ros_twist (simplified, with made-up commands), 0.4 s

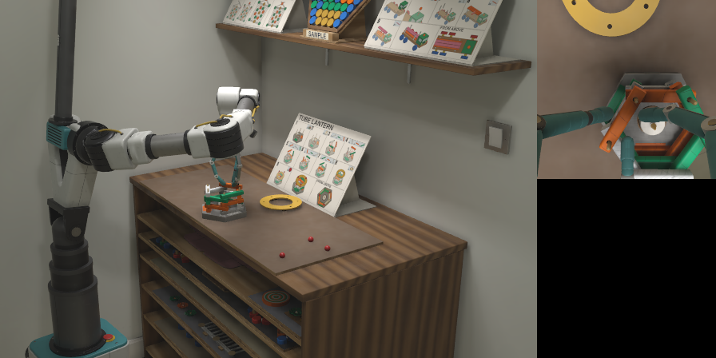R 496 -246 107, 0 0 -100, -90 -44 0, 31, tips 0 -23 199, 18 12 199, -18 12 199. Base. Camera -819 -2055 863, 60 73 -32, 77 -63 0

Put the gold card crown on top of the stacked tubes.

twist: {linear: {x: -0.002, y: 0.000, z: 0.052}, angular: {x: 0.00, y: 0.00, z: 0.00}}
gripper: {position: 0.038}
thumb: {thumb_x: 0.000, thumb_y: -0.001, thumb_z: 0.003}
index: {index_x: 0.002, index_y: -0.001, index_z: 0.000}
middle: {middle_x: -0.003, middle_y: 0.002, middle_z: 0.000}
cmd_vel: {linear: {x: 0.000, y: 0.000}, angular: {z: 0.000}}
